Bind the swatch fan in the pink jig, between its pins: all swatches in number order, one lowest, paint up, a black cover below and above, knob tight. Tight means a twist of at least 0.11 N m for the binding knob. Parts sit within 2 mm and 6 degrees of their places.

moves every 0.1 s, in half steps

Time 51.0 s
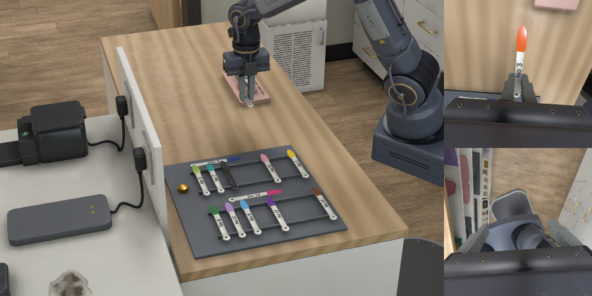C532 R635685748500600500586500552110e713626740 L512728676500600500596501527011e568627642

L505486613
L504490615
L505492613
L504494615
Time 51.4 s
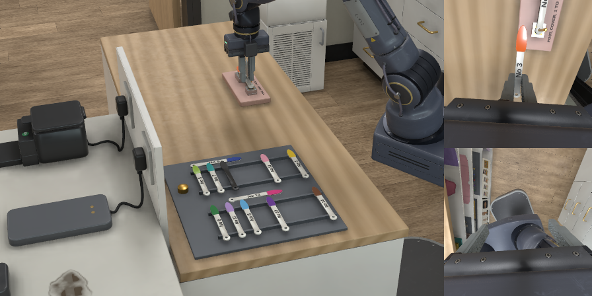C532 R635685748500600500586500552110e713626740 L513726702500600500596500527011e563630653

L503496612
L504500606
L505500599
L505510574
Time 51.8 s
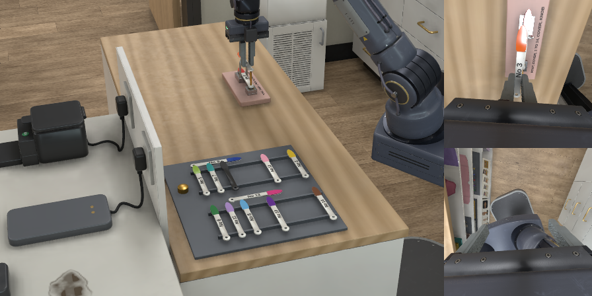C532 R635685748500600500586500552110e713626740 L514726724500600500596500527011e559636668

L502518544
L501516516
hold
L501498498
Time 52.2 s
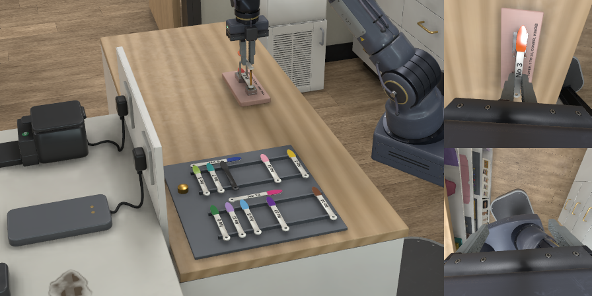C532 R635685748500600500586500552110e713626740 L515728730500600500596500527011e558639672

hold
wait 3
L500498496
hold
hold
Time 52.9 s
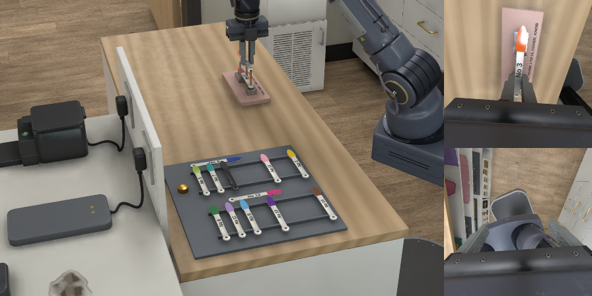C532 R635685748500600500586500552110e713626740 L514728730500600500596500527011e558639672

hold
L503504499
L502508501
L502512501
L500516500
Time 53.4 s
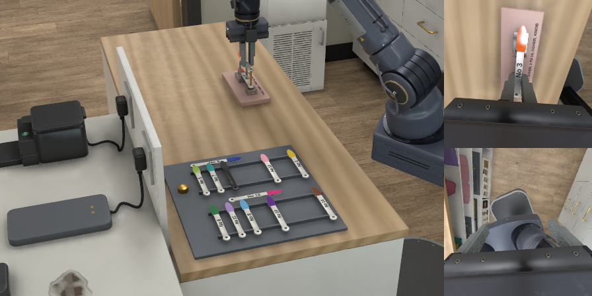C532 R635685748500600500586500552110e713626740 L514730730500600500596500527011e558639673

L501530498
L501544498
L502552496
L501542498500500500510
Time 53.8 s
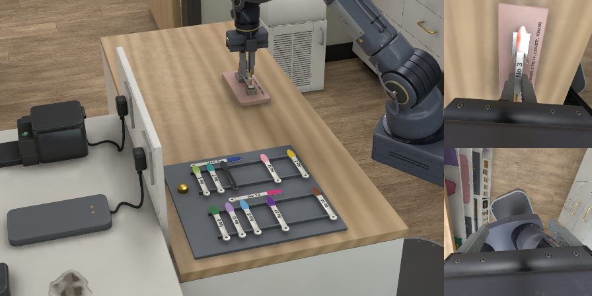C532 R635685748500600500586500552110e713626740 L514737730500600500596500527011e556642675

L501526498500500500507
hold
hold
L503498499
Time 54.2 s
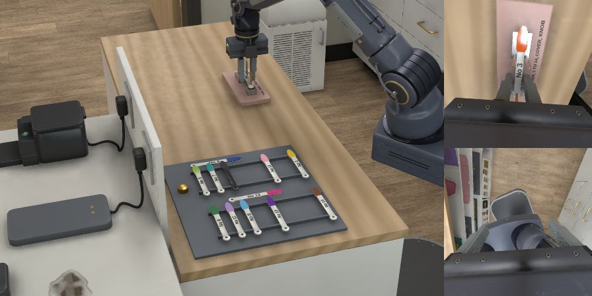C532 R635685748500600500586500552110e713626740 L514741730500600500596500527018e555643675

hold
hold
hold
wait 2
L501474498
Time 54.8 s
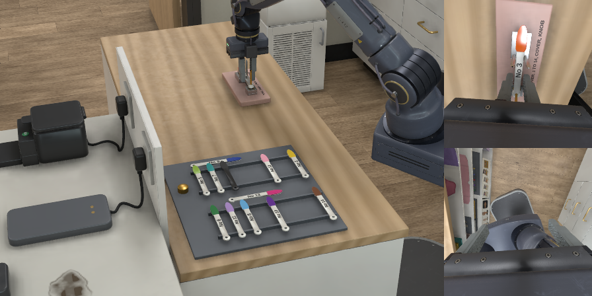C532 R635685748500600500586500552110e713626740 L514741730500600500596500527018e555643675

L502448496
L505418487
L511412470
L519434436
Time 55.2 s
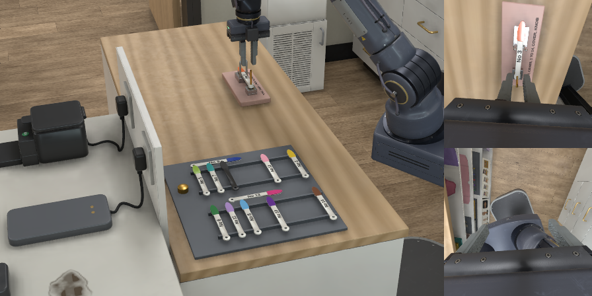C532 R635685748500600500586500552110e713626740 L515727727500600500596500527018e559637670

L528472406
L532498386
L533506384
L532512386
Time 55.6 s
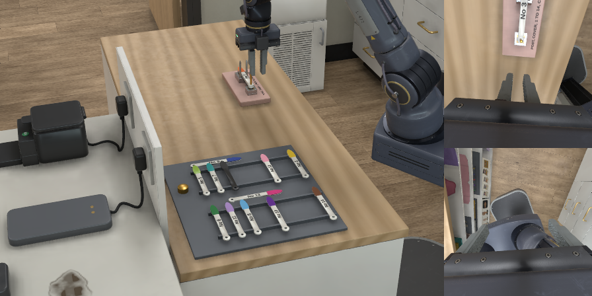C532 R635685748500600499586500552110e713626740 L521725704499600500596500527018e566629654

L531514388
L533516384
L533514387
L534516385
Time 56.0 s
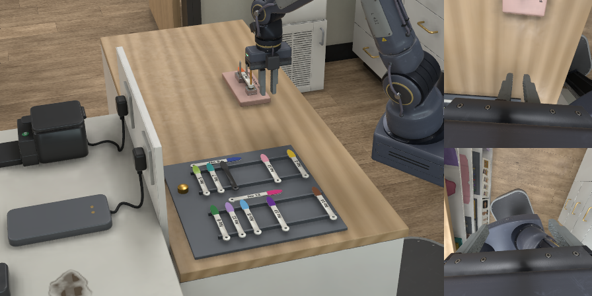C532 R635685748500600499586500552110e713626740 L527728684500600500596500527018e574624640

L533516387
L533516387
L533514389
L533514387
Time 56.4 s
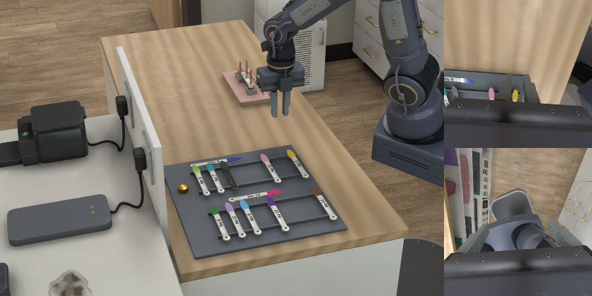C532 R635685748500600499586500552110e713626740 L533732660500600500596500527018e584622629

L533514389
L533516389
L532516390
L531518392500500500500
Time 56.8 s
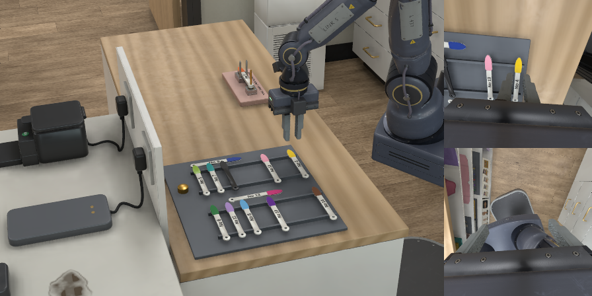C532 R635685748500600500586500552110e713626740 L540735635500600500596500527018e593621624

L530522403
L520532431
L508538466
L504528488
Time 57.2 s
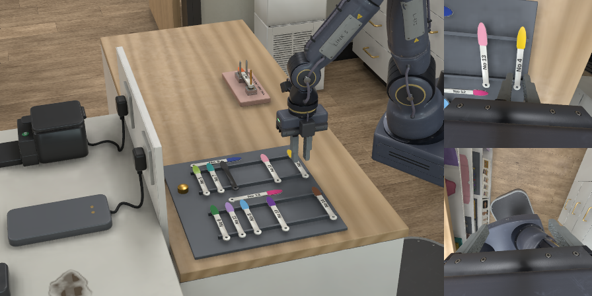C532 R635685748500600500586500552110e713626740 L543742622500600500596500527018e592621625

L502510496
hold
hold
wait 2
L501498503
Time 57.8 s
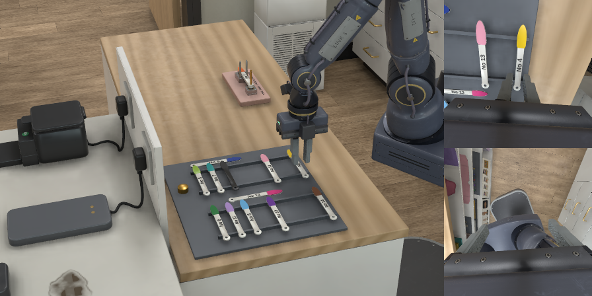C532 R635685748500600500586500552110e713626740 L543743622500600500596500527018e590621626

L500500504
hold
hold
hold
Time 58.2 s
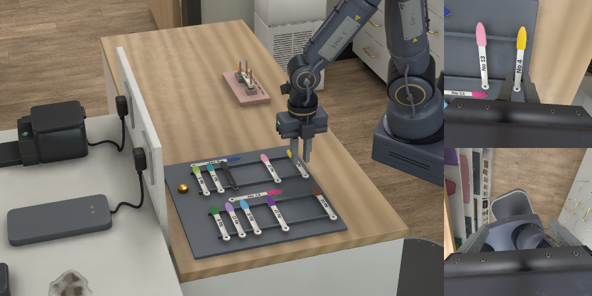C532 R635685748500600500586500552110e713626740 L543743623500600500596500527018e590621626

L501510498
L503520499
L503526499
L500522500
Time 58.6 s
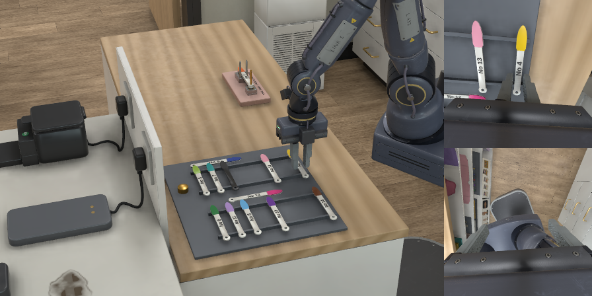C532 R635685748500600500586500552110e713626740 L543746623500600500596500526018e586622627

L500512500
hold
hold
L503500499500500500490
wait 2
L500498500
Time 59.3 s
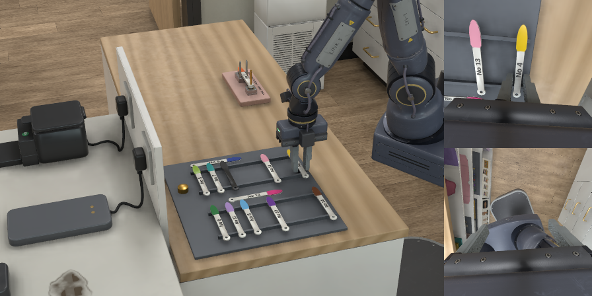C532 R635685748500600500586500552110e713626740 L543748623500600500596500527018e584623627

hold
hold
hold
hold
L501478503
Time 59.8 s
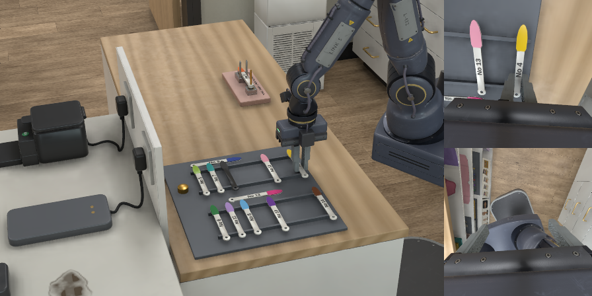C532 R635685748500600500586500552110e713626740 L543748623500600500596500527011e584623627

L499456511
L492446537
L482450565
L475462588
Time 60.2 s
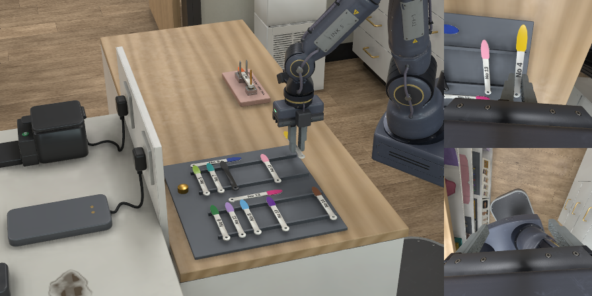C532 R635685748500600500586500552110e713626740 L541737632500600500596500527011e593621625

L473472601
L472480603
L472480603
L472480603
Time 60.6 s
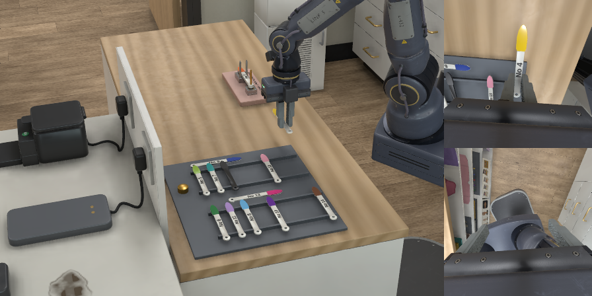C532 R635685748500600500586500552110e713626740 L535733653500600500596500527011e588621627

L473478605
L472478603
L472478603
L471482604
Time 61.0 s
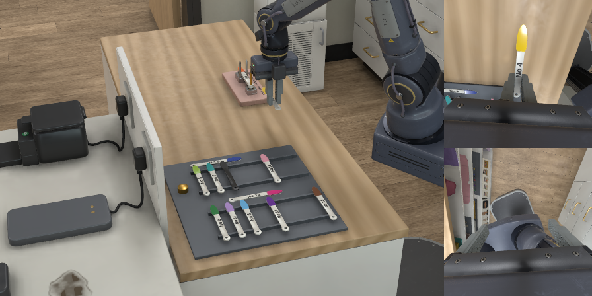C532 R635685748500600500586500552110e713626740 L529729674500600500596500527011e579623634

L472484603
L472486603
L472486603500498500500
L472490607
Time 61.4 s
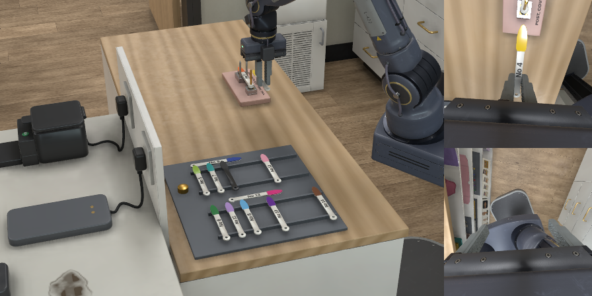C532 R635685748500600500586500552110e713626740 L524726696500600499596500528011e570626646

L473494605
L473496605
L472498603
L473498596
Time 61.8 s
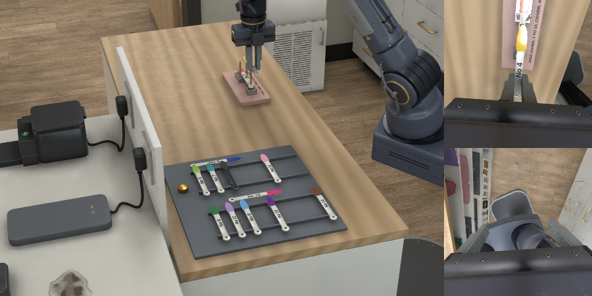C532 R635685748500600500586500552110e713626740 L518726718500600499596500528011e562632661

L476500591
L482508565
L489518539
L494514515
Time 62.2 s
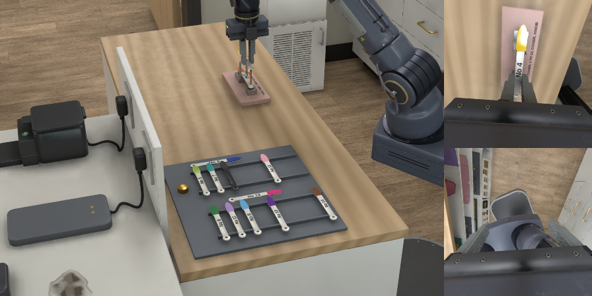C532 R635685748500600500586500552110e713626740 L514728730501600499596500528011e558639672

hold
L501498498
hold
L501500498
hold
L502500496
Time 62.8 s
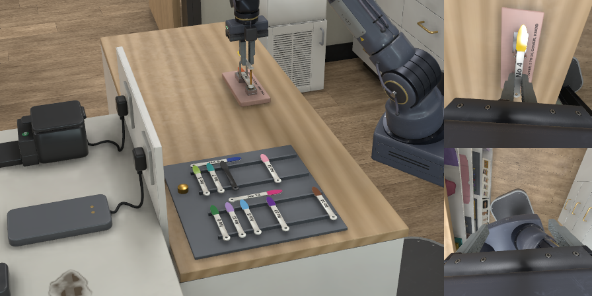C532 R635685748500600500586500552110e713626740 L514729730500600500596500528011e558639673

hold
L502498496
hold
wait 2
L501502498
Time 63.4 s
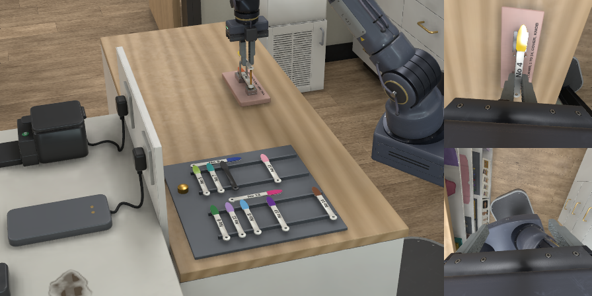C532 R635685748500600500586500552110e713626740 L514729730500600500596500528011e558639672

L501508498
L501512498
L501516498
L501528498
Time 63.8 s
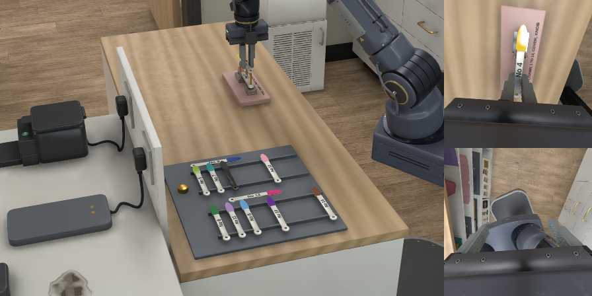C532 R635685748500600500586500552110e713626740 L514732730500600500596500528011e557640673

L503540499
L501544498
L501540498502500501507
L501524498
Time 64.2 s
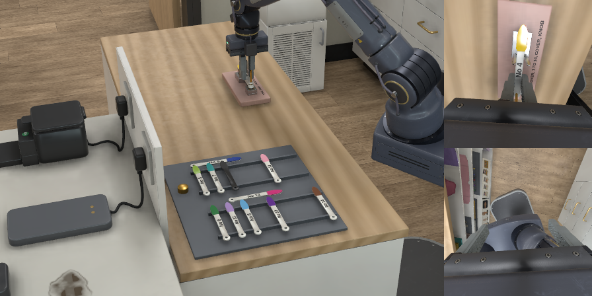C532 R635685748500600500586500552110e713626740 L514740730500600500596500528011e555642675

L503506499
L501500498500500500500
hold
hold
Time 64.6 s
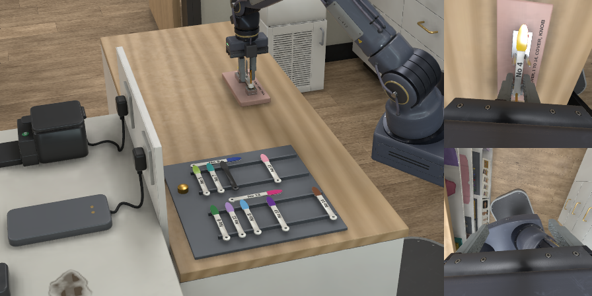C532 R635685748500600500586500552110e713626740 L514741730500600500596500528018e555643675

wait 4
L502498501
hold
hold
hold
